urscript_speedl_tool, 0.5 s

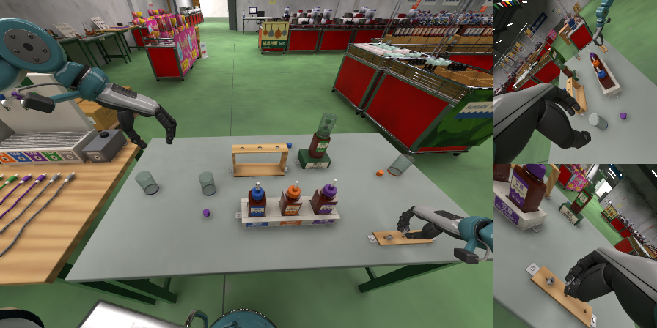R 478 484 206, 1 100 0, -4 0 100, 4, tips 15 37 125, 25 56 125, 7 56 126. L -227 247 334, 0 100 0, -92 0 -39, 44, tips 15 -17 124, 24 -77 125, 7 -76 125. Base. Head 12 45. Camera 1340, 0 70 71, 100 0 0

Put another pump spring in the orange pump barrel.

speedl(in_tool([0.017, 0.004, -0.047, 0.00, 0.00, -0.11]), a=5) # right
rq_move(255) # right
set_thumb([0.000, 0.000, 0.000]) # right
set_index([0.000, 0.000, 0.000]) # right
set_middle([0.000, 0.000, 0.000]) # right
speedl(in_tool([0.000, 0.000, 0.000, 0.00, 0.00, 0.00]), a=5) # left
rq_move(136) # left
set_thumb([0.000, 0.000, 0.000]) # left
set_index([0.000, 0.000, 0.000]) # left
set_middle([0.000, 0.000, 0.000]) # left
set_base([0.000, 0.000, 0.000])
set_head([0.00, 0.00])
